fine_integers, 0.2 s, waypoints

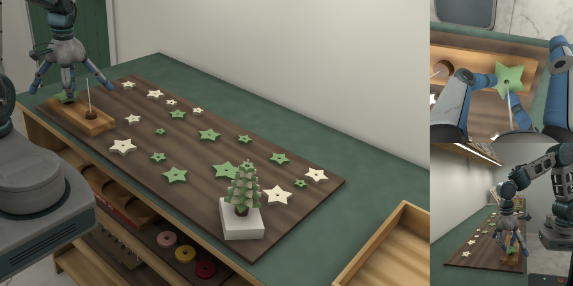R 355 322 78, 0 0 -100, 60 80 0, 25, tips 0 -22 156, 104 0 152, 0 23 157, -112 0 148. Base. Camera -202 -710 639, 64 54 -54, 67 -74 6
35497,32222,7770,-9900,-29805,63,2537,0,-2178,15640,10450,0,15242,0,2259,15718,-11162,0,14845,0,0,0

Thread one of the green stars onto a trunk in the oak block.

35666,31925,8657,-9691,-29910,35,4278,0,-3178,15740,11978,0,14199,0,3159,15718,-12149,0,13995,0,1,-2
